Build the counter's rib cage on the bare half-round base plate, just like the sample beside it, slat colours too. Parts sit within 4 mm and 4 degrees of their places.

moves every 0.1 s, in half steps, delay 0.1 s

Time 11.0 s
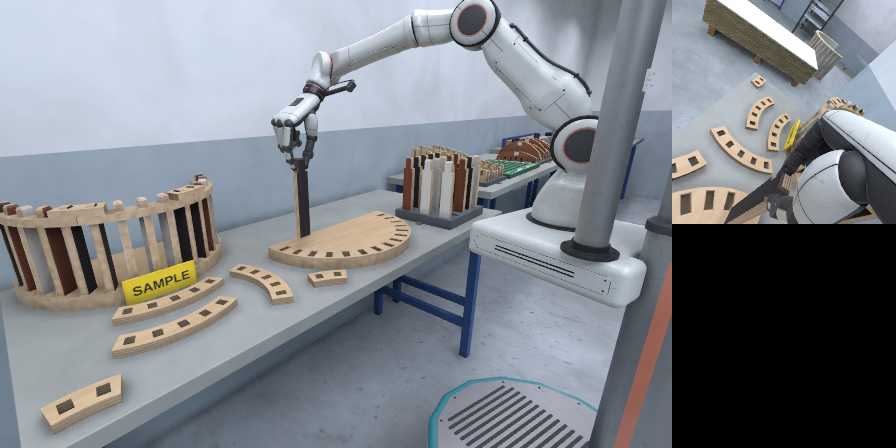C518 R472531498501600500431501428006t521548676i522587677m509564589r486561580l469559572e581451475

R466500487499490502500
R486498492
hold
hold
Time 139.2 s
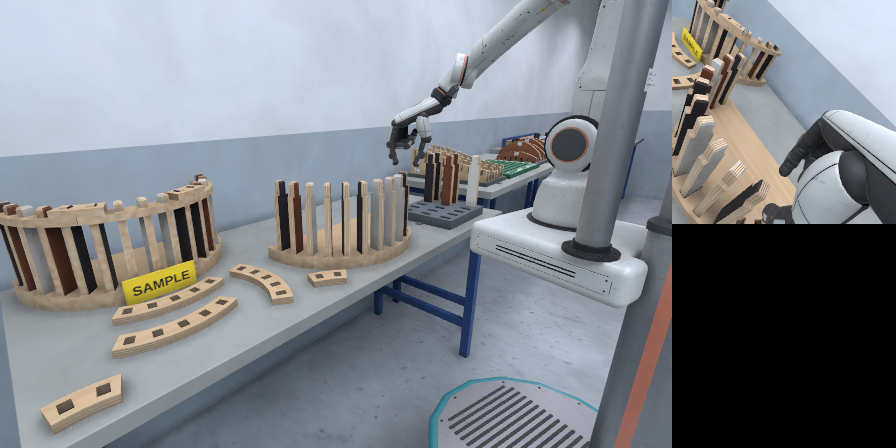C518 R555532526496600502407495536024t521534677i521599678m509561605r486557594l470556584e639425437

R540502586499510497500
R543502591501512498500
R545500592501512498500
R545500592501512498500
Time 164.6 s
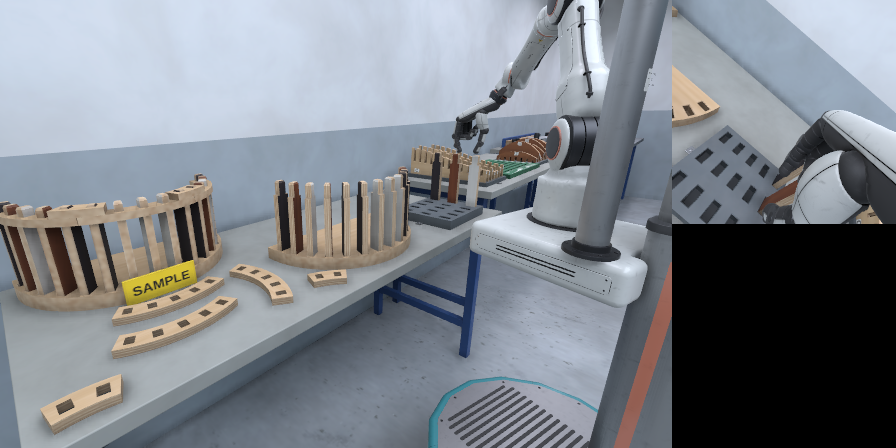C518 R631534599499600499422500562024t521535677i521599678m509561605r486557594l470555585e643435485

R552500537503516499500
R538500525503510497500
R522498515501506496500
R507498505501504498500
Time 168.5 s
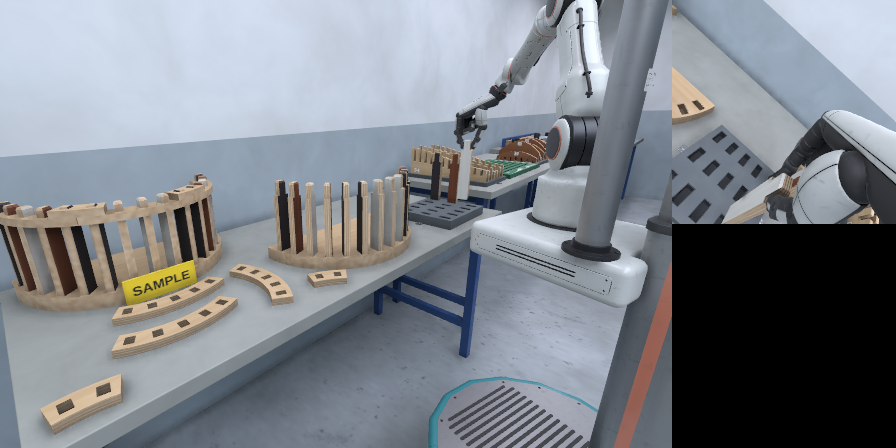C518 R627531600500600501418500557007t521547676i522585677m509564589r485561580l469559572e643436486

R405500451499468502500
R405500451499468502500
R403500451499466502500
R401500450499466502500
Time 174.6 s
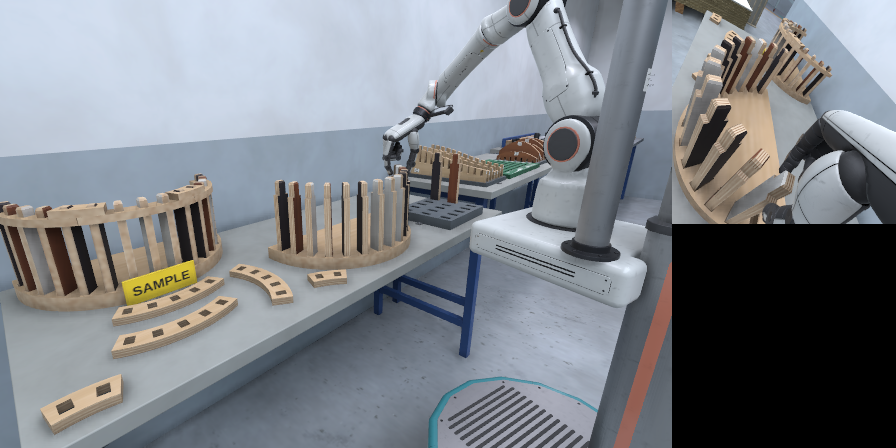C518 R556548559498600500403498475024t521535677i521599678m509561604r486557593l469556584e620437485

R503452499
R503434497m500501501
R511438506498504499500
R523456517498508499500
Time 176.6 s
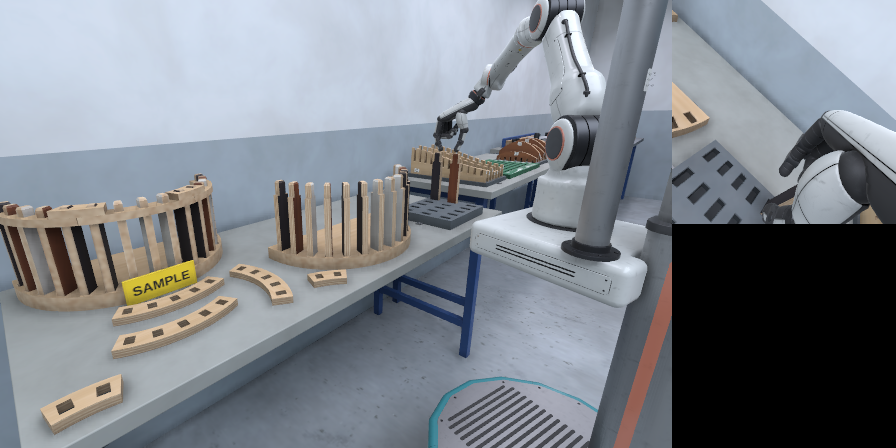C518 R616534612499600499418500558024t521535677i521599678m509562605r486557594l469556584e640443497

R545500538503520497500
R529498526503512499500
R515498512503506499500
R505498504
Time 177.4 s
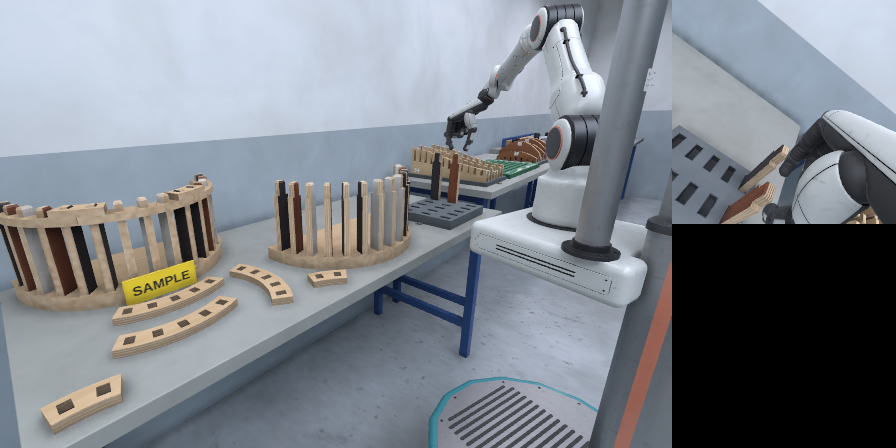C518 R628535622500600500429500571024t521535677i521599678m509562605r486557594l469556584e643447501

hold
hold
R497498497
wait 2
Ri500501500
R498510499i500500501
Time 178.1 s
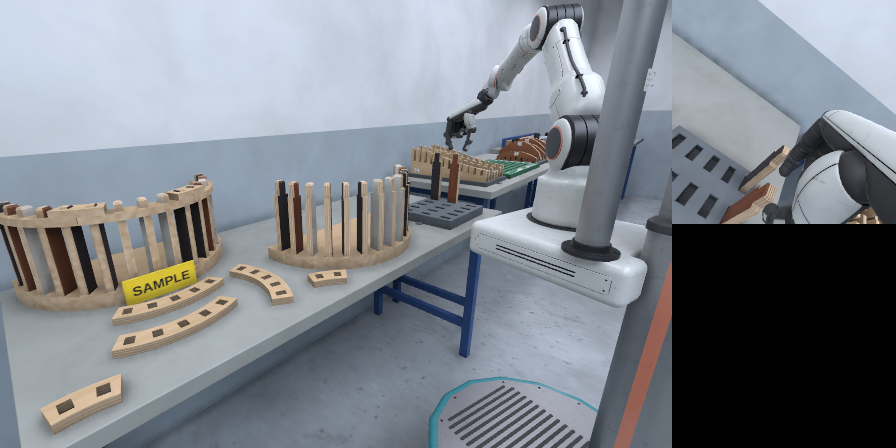C518 R627535622500600500429500571024t521535677i521599678m509562605r486557594l469556584e643447501

R497526501t501507499i501494499m500500499r500500499l501500499
R498540499t500502500i500498500m499500500r500500501l501499501
R501542498t500505500i500494500
R501536498t499508501i500491501m500500501r500500501l500500501
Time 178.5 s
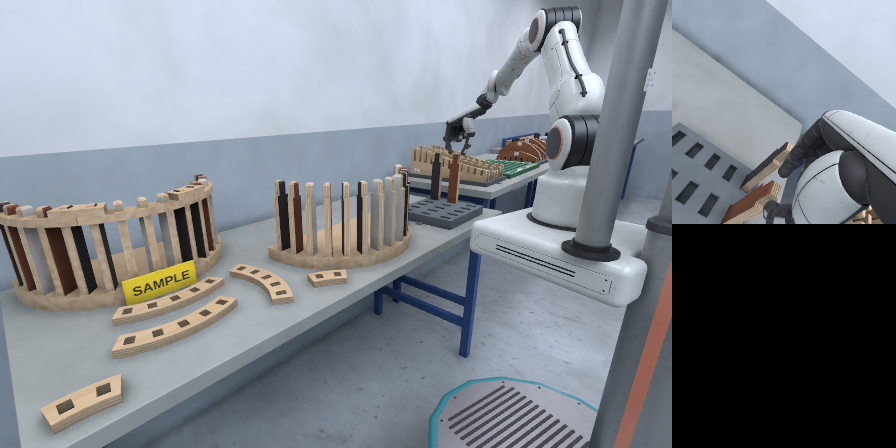C518 R627540623500600499429500571019t522539676i522596678m509562605r486557593l470556584e643448503

R501528498t499510500i500489500
R499516497t500506499i500493498m500500499r500500498l500500499
Rt501516495i502484495m500500496r500500496l501500496
Rt503524492i504476492m500499495r500500496
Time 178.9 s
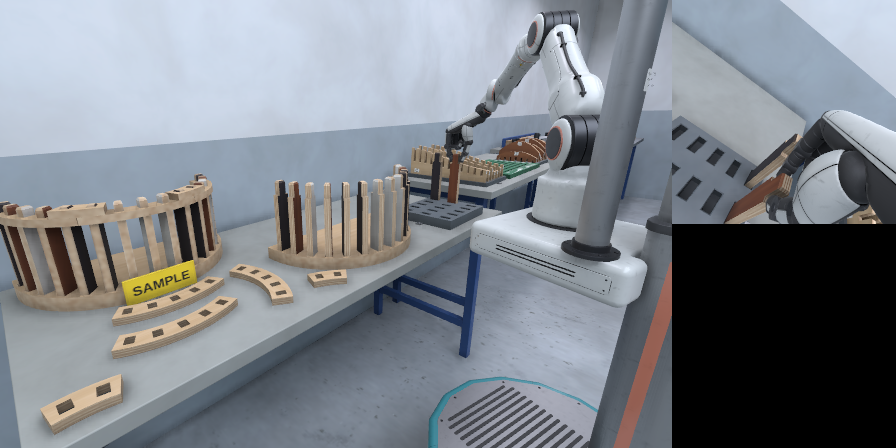C518 R627547623500600500429500571008t521545677i522588678m509562605r486557594l470556585e643450504

Rt503527491i504475491m500500495r500500496l501501496
Ri504475490m500500495r500500496l501501496
Rt503528490m500500496r500500496
Rt503527491i504476491m500500496r500501496l501501497
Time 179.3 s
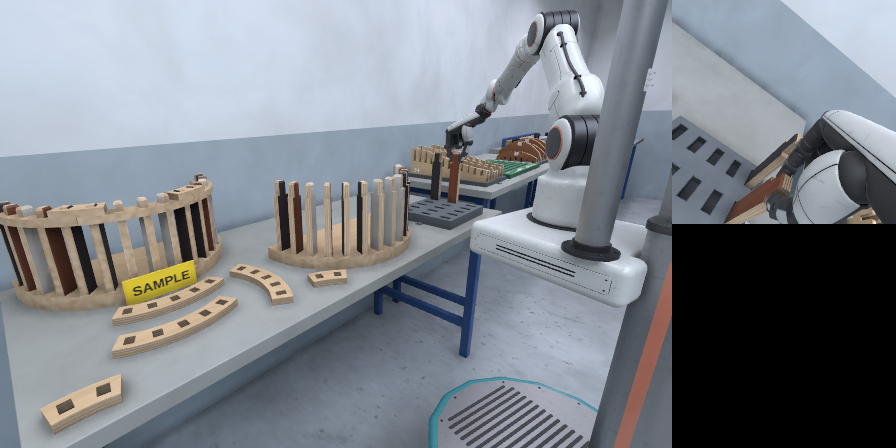C518 R627547622500600500429500571006t521547676i522585678m509562599r486557589l470556579e643449504

Rt503526491m500500496r500501496l500501497
R501494498
R501482496t503525492i504477492m500500496r500501496l500501497
R500464496
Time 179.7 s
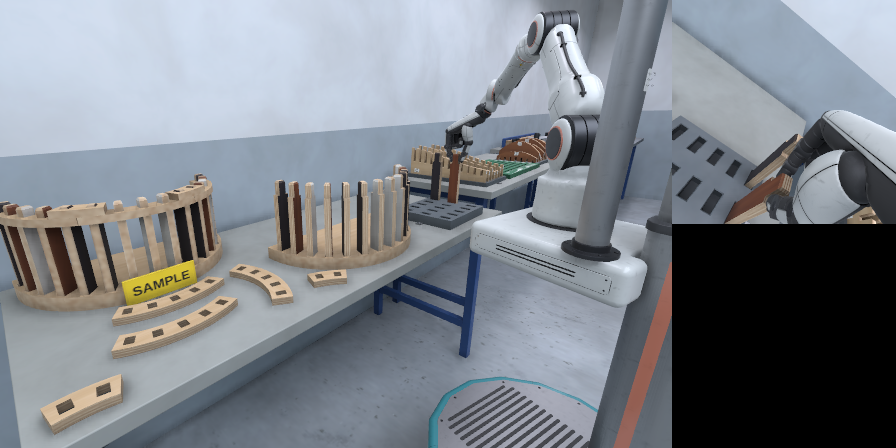C518 R627547623500600500429500571006t521547676i522585677m509562594r486557584l470558576e643449504

R500442494m500501496l500501498
R496432492501498498500t503523492i504478492r499502498l500501498
R486438486500492500500t502522493i503479493m500501498
R472458479500486500500t502521493i503480493
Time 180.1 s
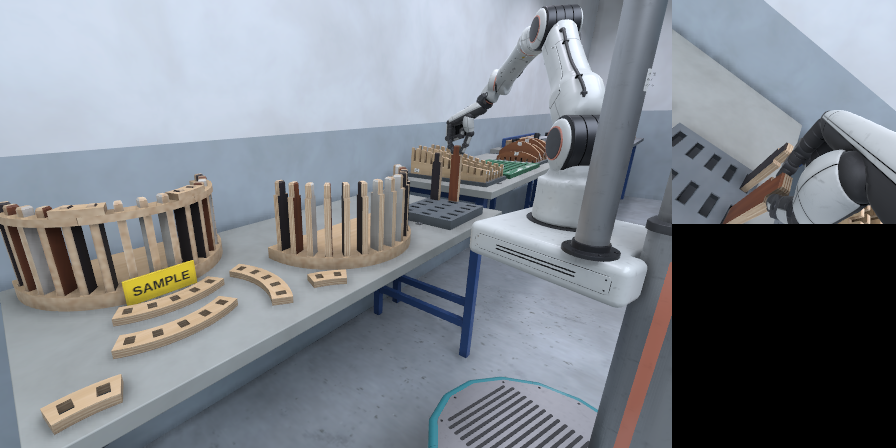C518 R627536622500600501429500570006t521547676i523586678m509563590r486559581l469559573e642447501

R456480470500480500500r500502499
R439492462500472500500t502520494
R431500457500468500500
R426498453500466500500i503481493
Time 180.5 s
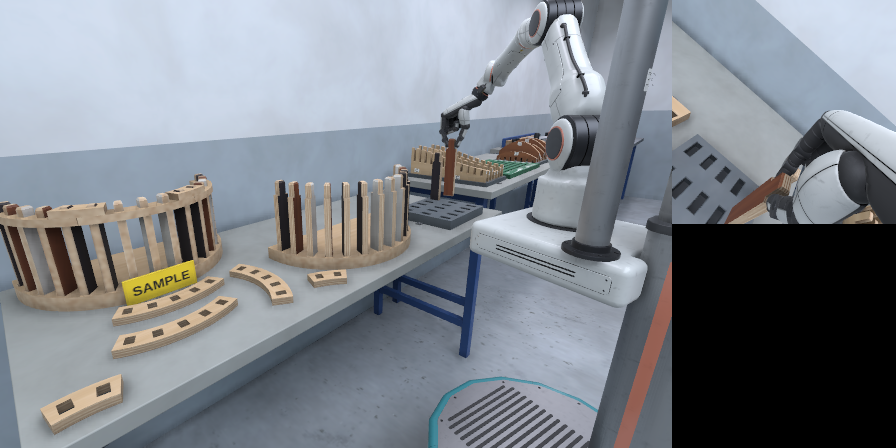C518 R617531616500600501419500559006t521547676i522586678m509564589r486561579l469559572e640444498

R424498452497464501500
R421500453497464501500t502519494
R423500454499464502500t503520494
R422500451499464502500t503522493i503480493
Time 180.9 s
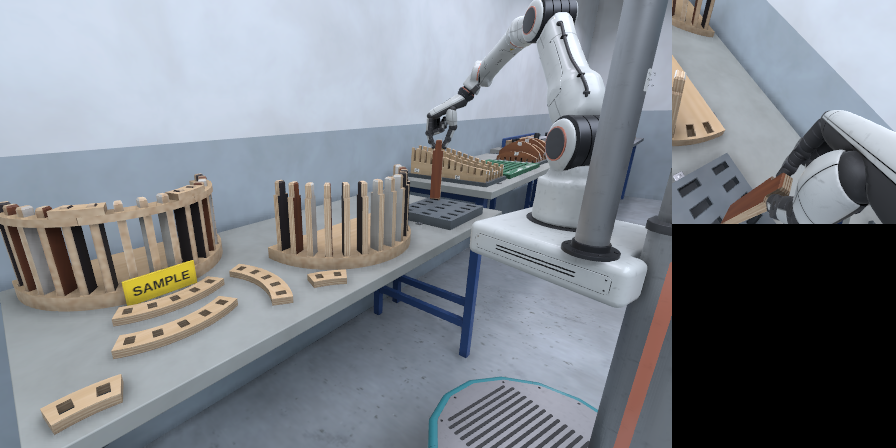C518 R601531607500600501406500535007t521547676i522586678m509564589r486561579l469559572e635443497

R424498452498466499500i503479493
R422500451498464499500
R426500453499466502500
R426500453499466502500
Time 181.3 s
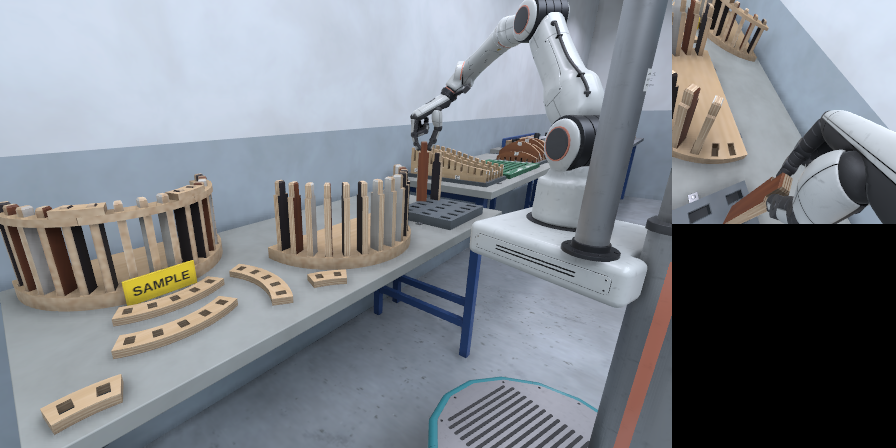C518 R584531596501600501400501508007t521547676i522586678m509564589r486561579l469559572e629443497

R423498454497464501500
R423500454497464501500
R426500453497466501500t502521493i503480493
R428498454500466500500
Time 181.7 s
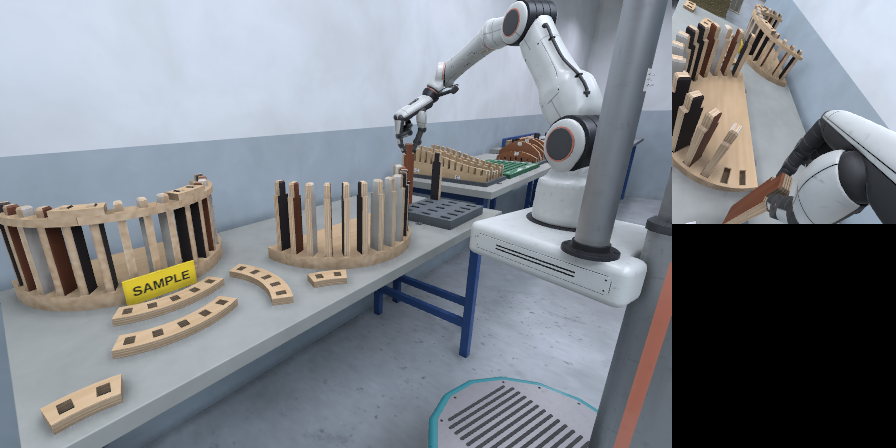C518 R567532586500600501402500481007t521547676i522586678m509564589r486561579l469559572e622445498

R436500459499470502500
R446500467499476502500
R462498477497482501500
R475498482497488501500
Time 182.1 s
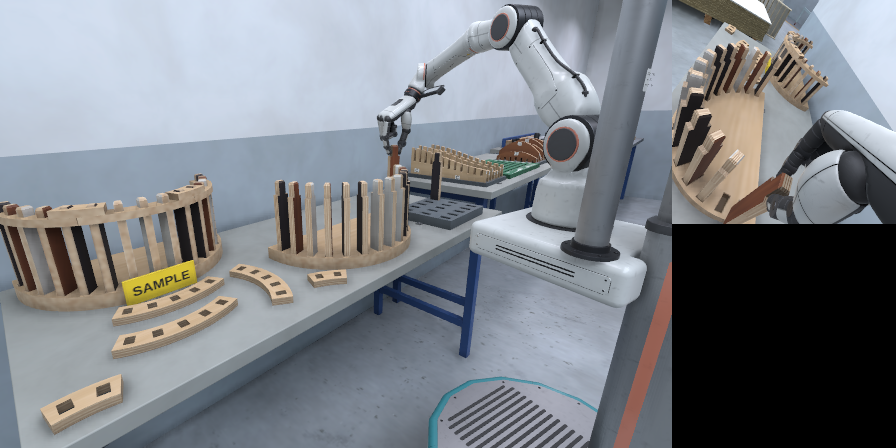C518 R552532578500600501409500459006t521547676i522586678m509564589r486561579l469559572e616447499

R490498492
R500496496500498500500
hold
hold
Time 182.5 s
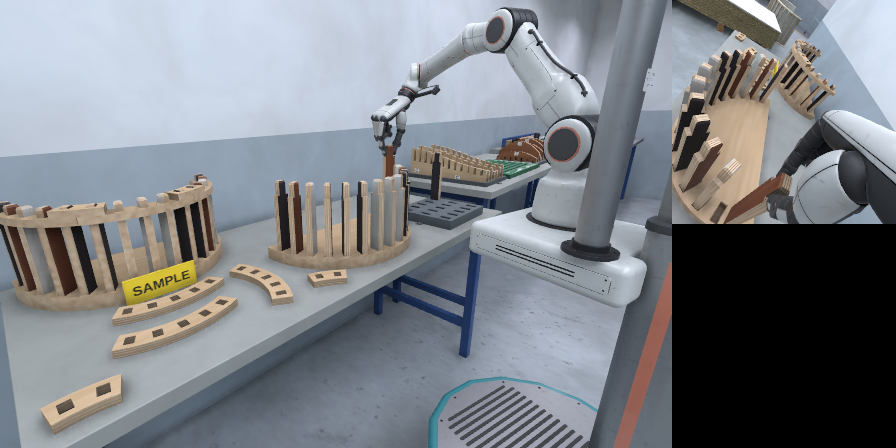C518 R549532575500600500411500454006t521547676i522586678m509564589r486561579l469559572e614449500

hold
hold
R502498501
R504498501
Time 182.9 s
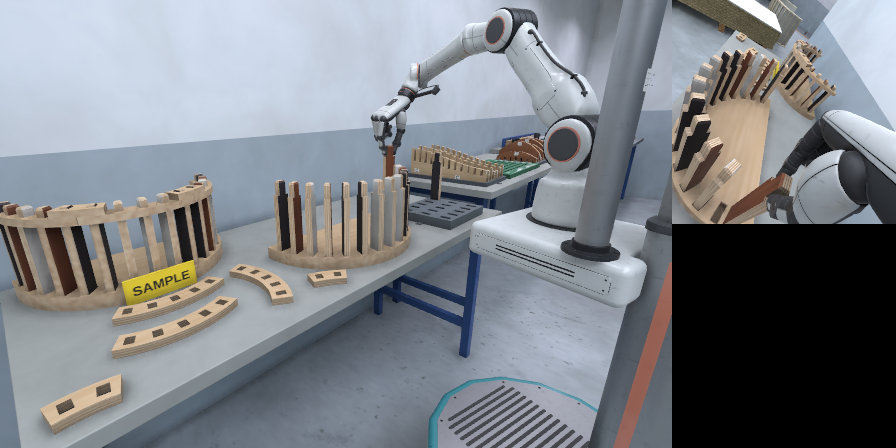C518 R549532575500600500411500454006t521547676i522586678m509564589r486561579l469559572e613449500

hold
hold
hold
R503502493
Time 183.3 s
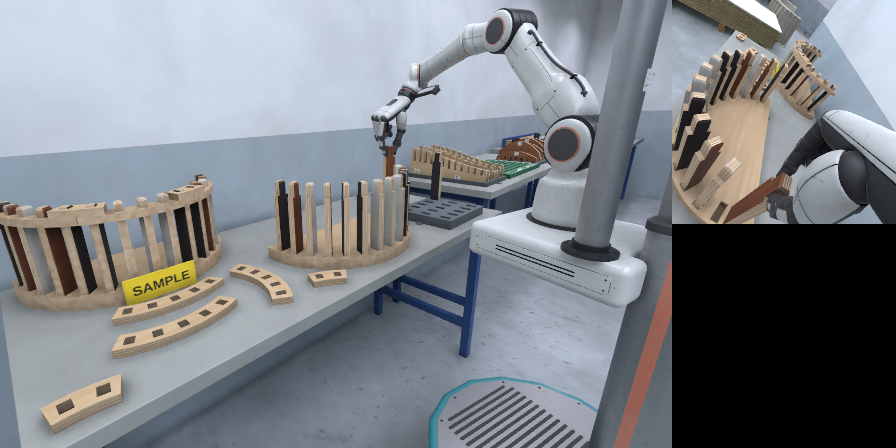C518 R549532576500600500411500454006t521547676i522586678m509564589r486561579l469559572e614449500

R507504488499502502500
R509508482
R510510480499500504500
R509514482
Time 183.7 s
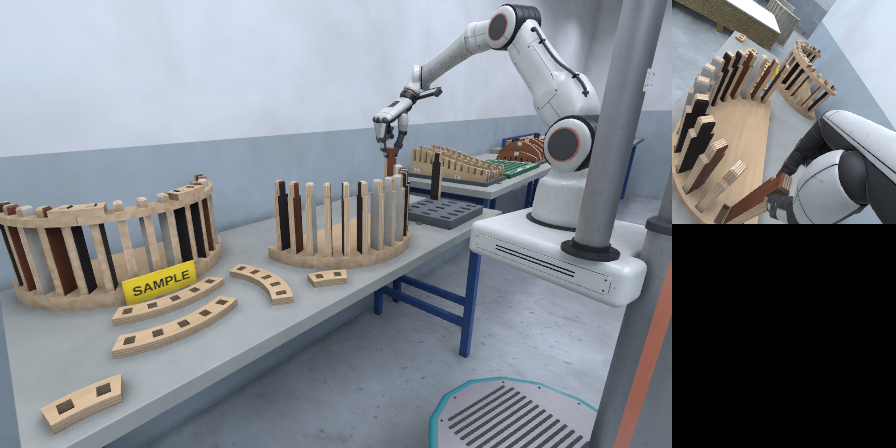C518 R550534573499600500411499455006t521547676i522586678m509564589r486561579l469559572e614447498

R508514486499500502500
R506514489
R505514493
R503514497
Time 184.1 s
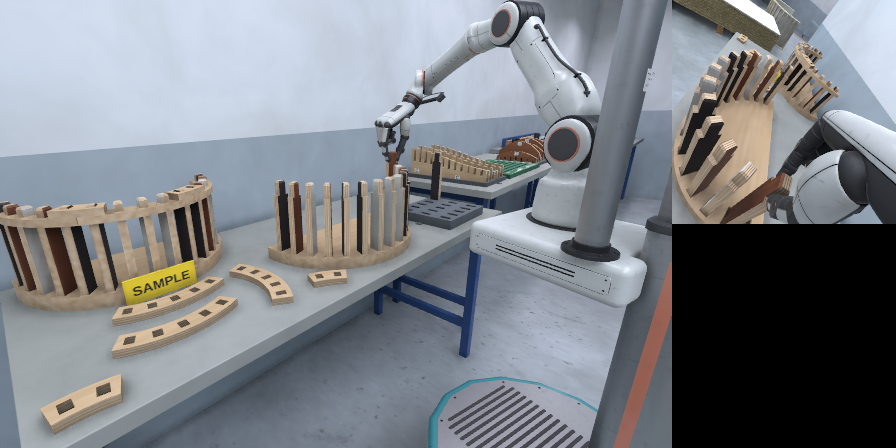C518 R551538570498600499411498454006t521547676i522586678m509564589r486561579l469559572e615445497

R501512498
R501512498
R501512498
R503516499
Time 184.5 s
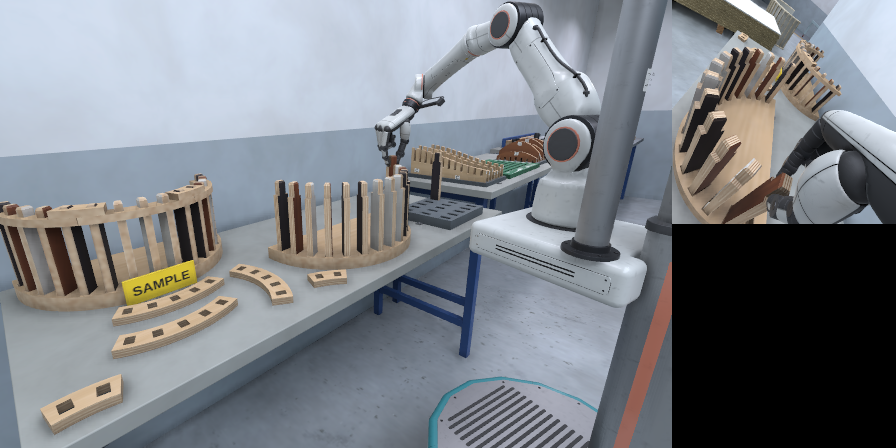C518 R551541570498600499411498454006t521547676i522586678m509564589r486561579l469559572e615446497

R503516499
R503508499
hold
hold
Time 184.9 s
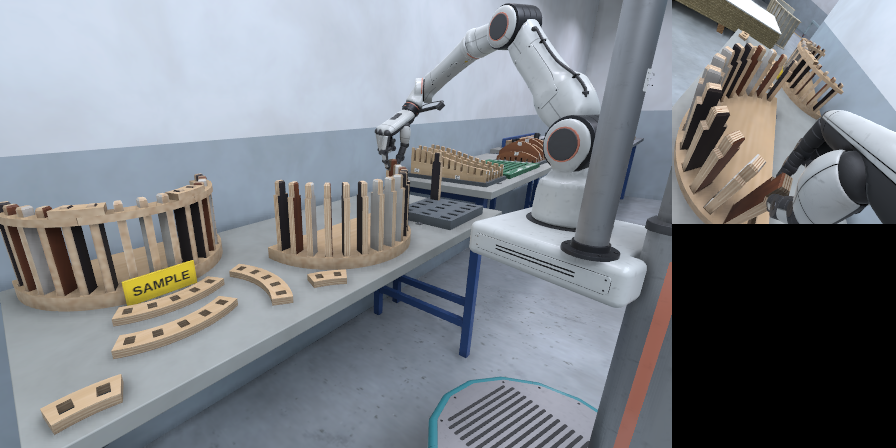C518 R551544570498600499411498454006t521547676i522586678m509564589r486561579l469559572e615447498

R501508498
R501518498t502516495i503485495
R501518498t501505499i501495499
R503510499t500499500i500501500
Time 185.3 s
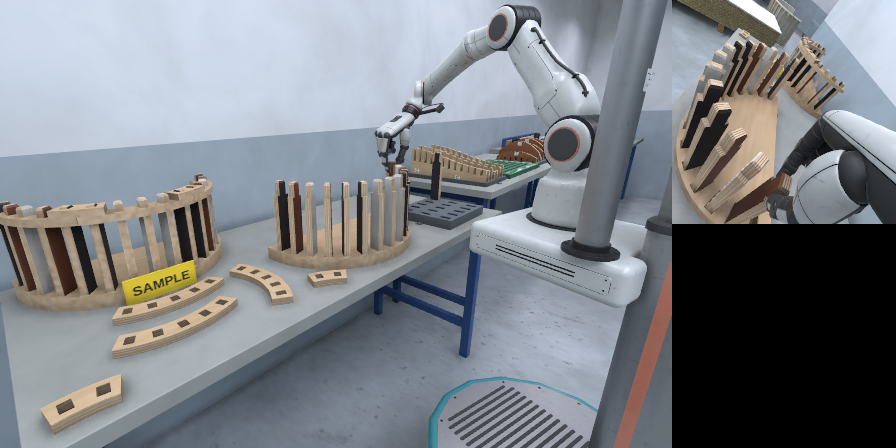C518 R551547570498600499411498454007t521547676i522587678m509564589r486561579l469559572e615447499

R503504499i499501500
R503502499t500498500i500501500
R501502498t500498500i500502500
Rt500494500i500505500m500499502r500499502l500499502
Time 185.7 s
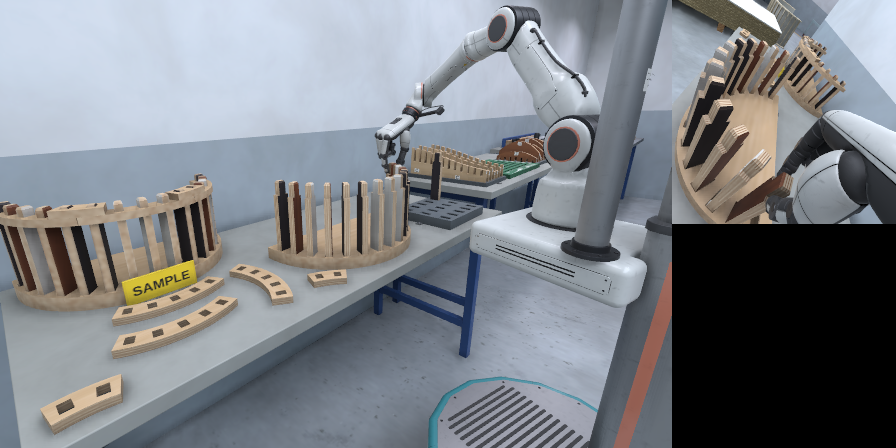C518 R551548570498600499411498454010t521545676i522589678m509564589r486561579l469559572e615448499

Rt500491500i499510500m500500506
Rt500492500i499508500m500499506r500497508l500499506
Rm499499511r500498505l502496506
Rr500496506l501498508
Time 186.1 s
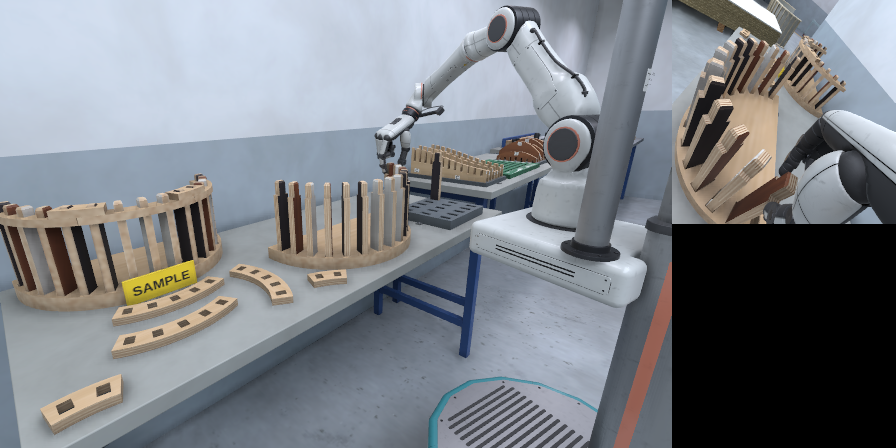C518 R551548570498600499411498454023t521536676i521598678m509563595r486558585l469558576e615448499

Ri500499500m500500507r500497505
Ri500499500r500498504l500501504
Rm500500503r500500503l501500502
Rr500501502l501500502
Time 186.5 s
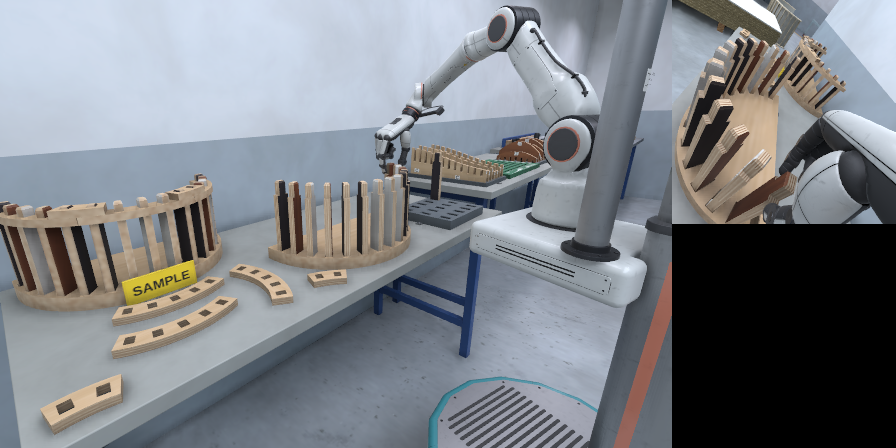C518 R551548570498600499411498454024t521535676i521599678m509562604r486555591l469556583e615448499

Rr500501502
R503492499l500500501
R503478499r500501501
R501460498
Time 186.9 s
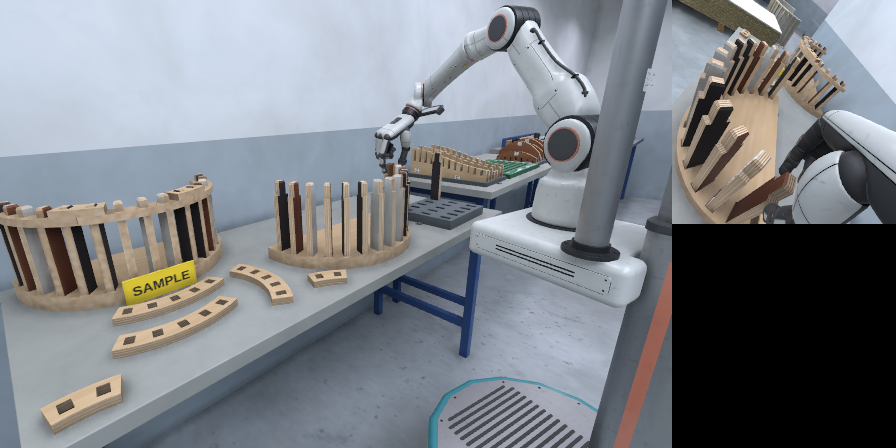C518 R551547570498600499411498454024t521535676i521599678m509561605r486556593l470556585e615448499

R501442498
R506436502499504502500
R515444512500508500500
R527466525498514499500
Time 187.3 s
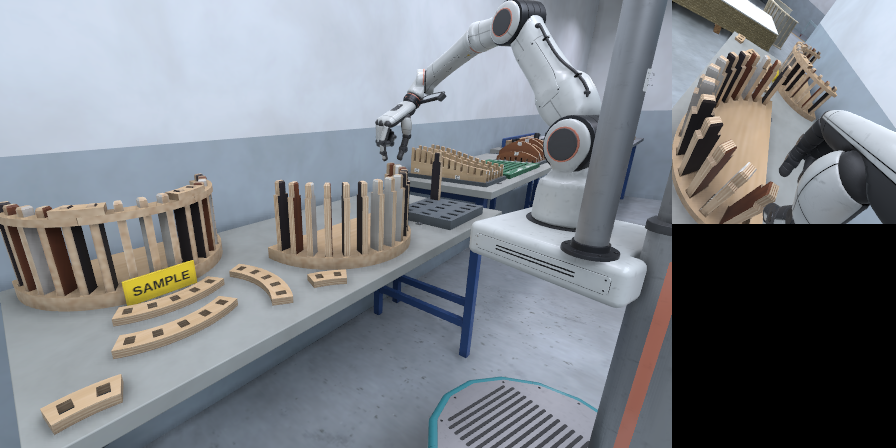C518 R552535571497600499410497456024t521535676i521599678m509561605r486557593l470556585e616445496

R538486540498522499500
R549500551500528500500
R557502558500532500500
R561500564500536500500
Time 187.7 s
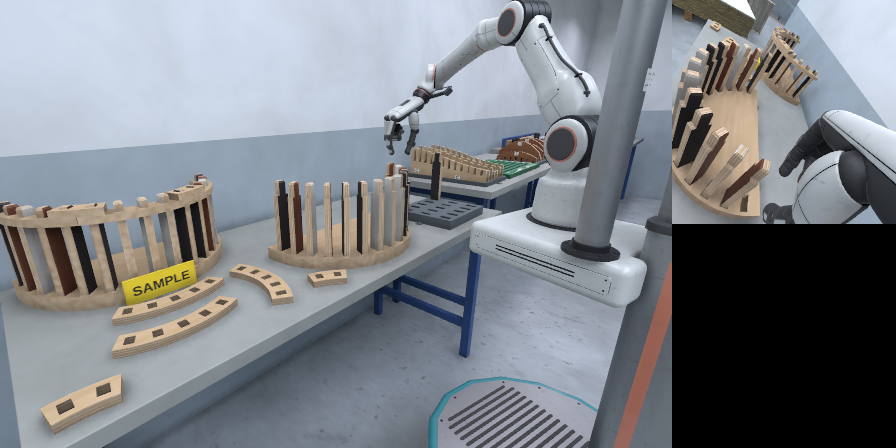C518 R561532581498600499404497473024t521535676i521599678m509561605r486557593l470556585e620445497

R563500566503536499500
R561502564503534499500
R560502563503536499500
R561502564503536499500
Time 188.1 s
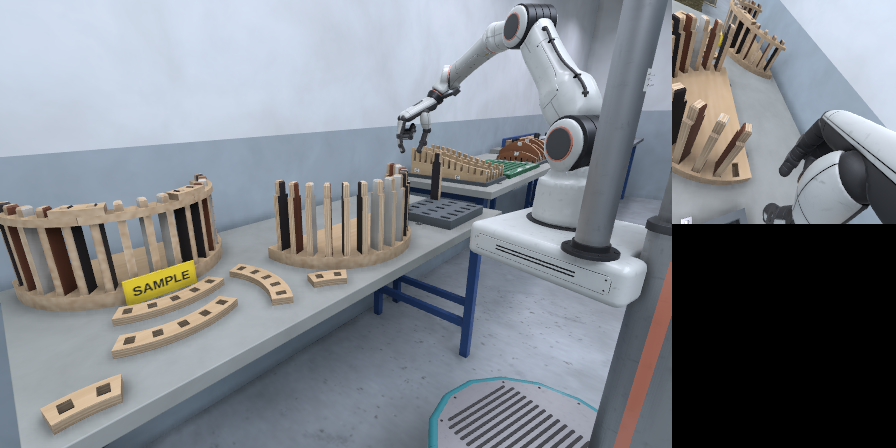C518 R574533595498600499400498500024t521535676i521599678m509561605r486557593l470556585e625446500

R561500564503536499500
R560502563503534499500
R558500562503534499500
R560500563503536499500
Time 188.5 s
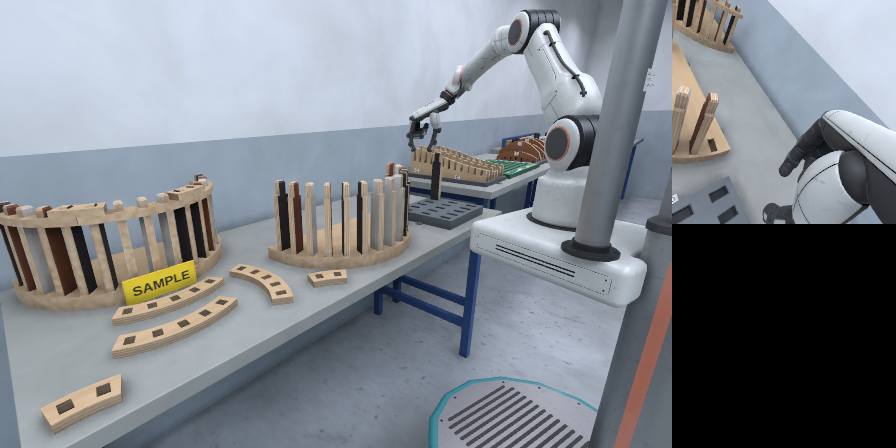C518 R587534610498600499404498527024t521535676i521599678m509561605r486557593l470556585e630449504

R561500564503536499500
R560500563503534499500
R560502563501534496500
R554502561501534496500
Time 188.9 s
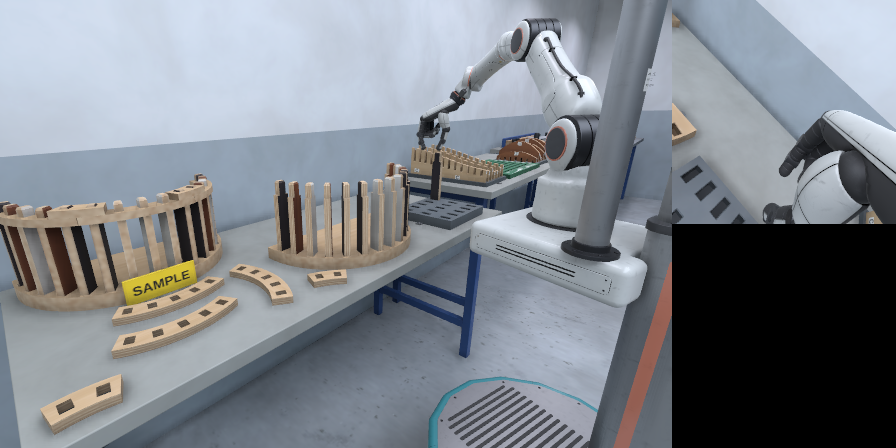C518 R601534624499600499414499552024t521535676i521599678m509561605r486557593l470556585e634453508

R548500554503530499500
R540500543503524499500
R528498528503518499500
R517498517503510499500
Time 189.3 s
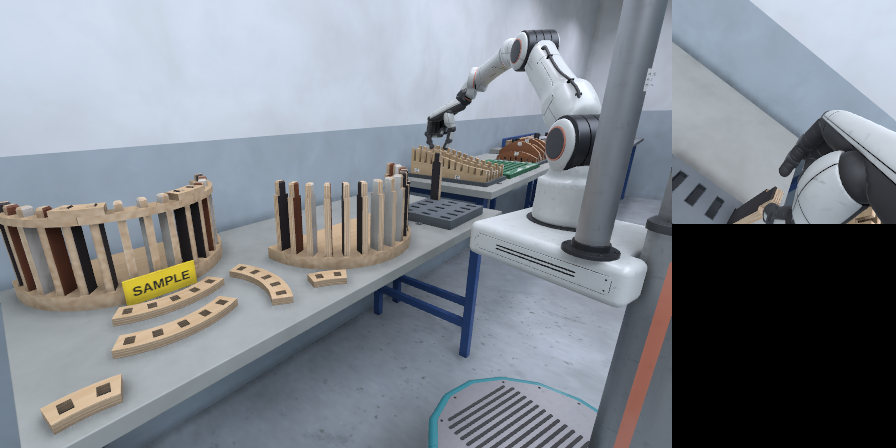C518 R611535635499600499427500568024t521535676i521599678m509561605r486557593l470556585e637458513

hold
hold
R499498497503500499500
hold
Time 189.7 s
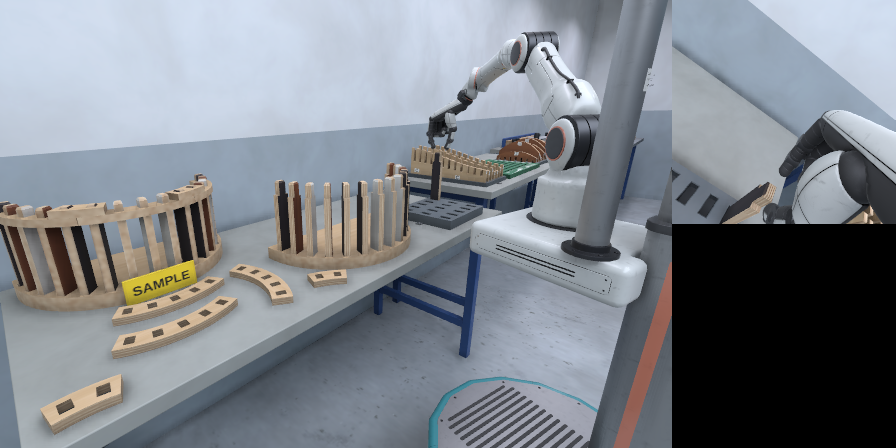C518 R612535637499600500429500570024t521535676i521599678m509561605r486557593l470556585e638459514

hold
R499498497
hold
R497498497
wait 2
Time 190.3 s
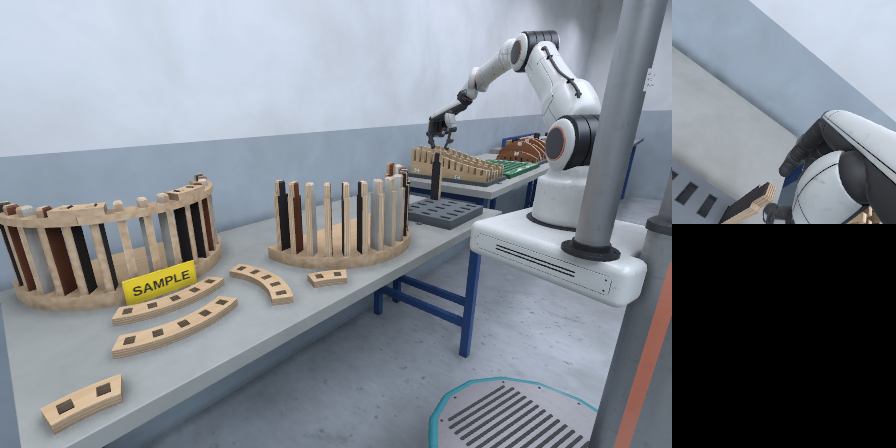C518 R612535637500600500429499570024t521535676i521599678m509561605r486557593l470556585e637459513

R500496496
hold
R499498497t500501500i500497500
R500510500t500502500i500496499
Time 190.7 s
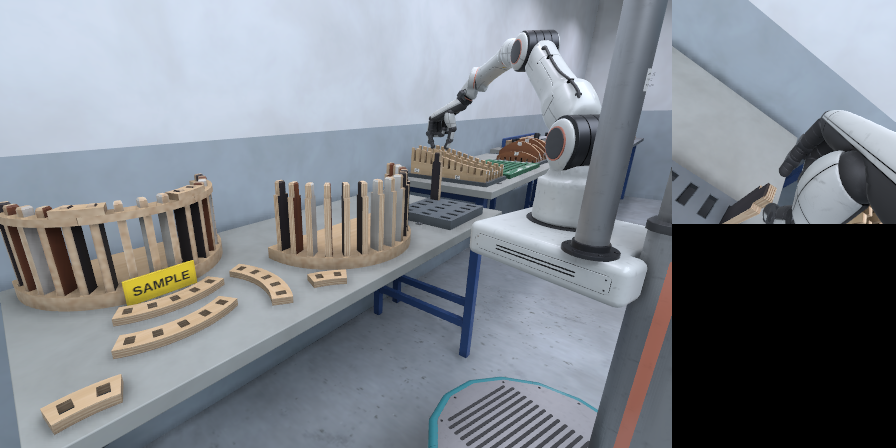C518 R612535637500600500429499570024t521535676i521599678m509561605r486557593l470556585e637459513

R498524499t501510498i501489497m500501498r500501498l501500498
R498536499t500502500i500498500m500501501r500500501l500499500
R498542499t501505499i501494499m500500499r500500499l500500499
R501538498t499496501i499504501m500500502r500500501l500500501
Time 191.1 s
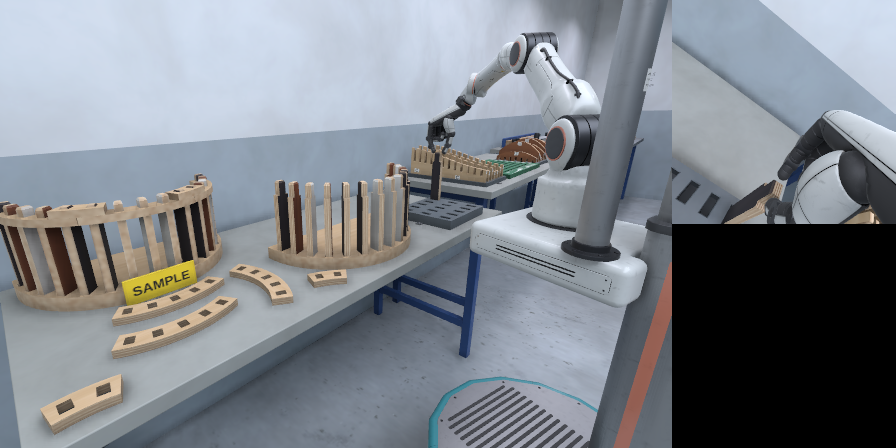C518 R612541637500600500429500570016t522540676i522593677m509562604r486557593l470555584e637460514

R501530498500502500500t500502501i500498501
R501516498t500507501i500493501
Rt501508498i501492498m500500499r499500499l500500499
Rt500501500i500498500m499500500r499500501l501500500
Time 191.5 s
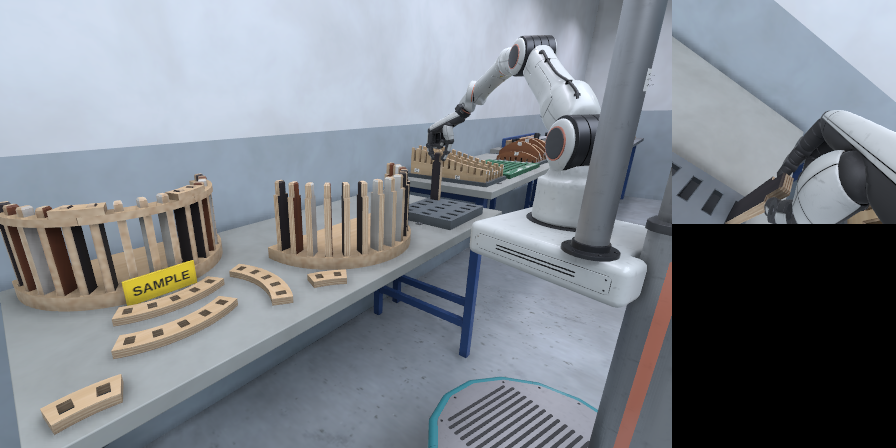C518 R612547637500600500429500571010t522544677i522588678m509562606r486557593l470556585e637461515

Rt500504499i500495499r499500500
Rt501515496i502485496m500500496r500500497l501500497
Rt502526492i504474491r500500496
Rt502528491i504473490m500500495r500500496l501500496
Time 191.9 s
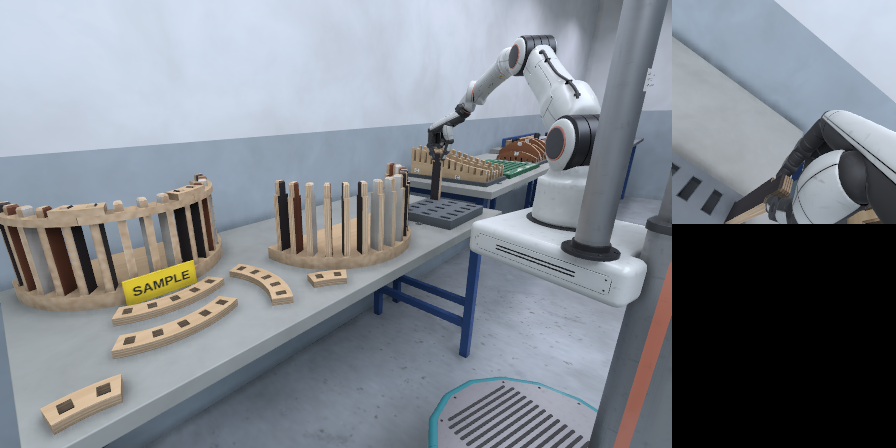C518 R612547637500600500429500571007t522546676i523586678m509562603r486557592l470556583e637461515

Rm500500495r500500496l501501496
Rt503527491r500501496
Rt503525491i504475490m500500496r500501496l501501497
Rt503524492i504476491m500500496r500501496l500501497
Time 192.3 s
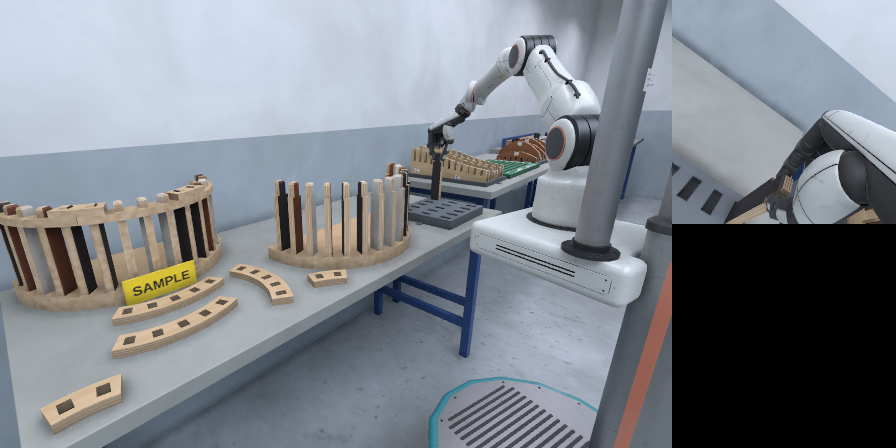C518 R612547637500600500429500571006t521547676i522585678m509562598r486557586l470557578e637461515

Rt503523492i504477491m500500496r500501496l500501497
Ri504478492m500500496r500501496l500501497
Rt502522493m500500496l500501497
Rm500501496r499502498
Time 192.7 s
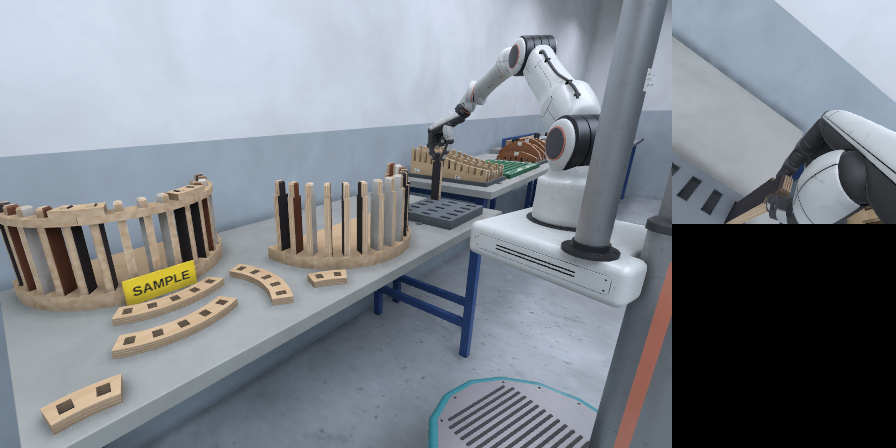C518 R612547637500600500429500571006t522547676i522586678m509563593r486558582l469558574e637461515

hold
R501490496
R501476496r500502499l500501499
R500456496
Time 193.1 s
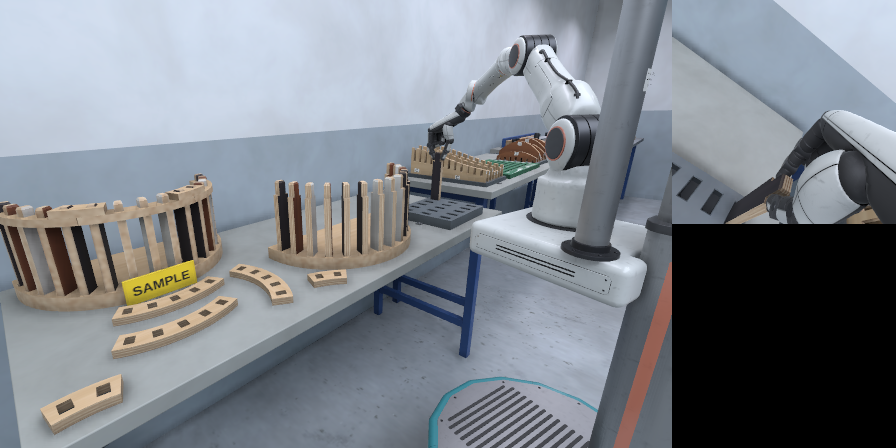C518 R612546637500600500429500571007t521547676i523586678m509564590r486560580l469559573e637461515

R498436493500498500500
R493430489500494500500
R483446483500488500500
R467468475500482500500
